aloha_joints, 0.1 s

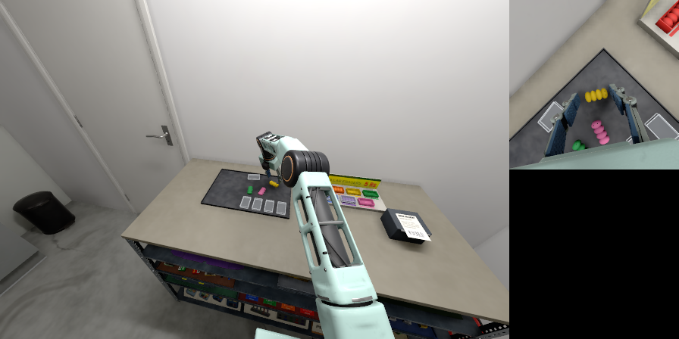R joints -15 64 11 48 -29 58 63, 750 178 61, 30 -17 -94, -51 -86 -1, 68. Torso joints 364. Base. Camera 6 151 665, 79 15 -60, 18 -98 0
[-0.267, 1.113, 0.186, 0.836, -0.510, 1.016, 1.100, 0.49, 0.364, 0.000, 0.000, 0.000]

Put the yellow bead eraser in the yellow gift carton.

[-0.267, 1.132, 0.183, 0.831, -0.511, 1.001, 1.101, 0.49, 0.364, 0.000, 0.000, 0.000]
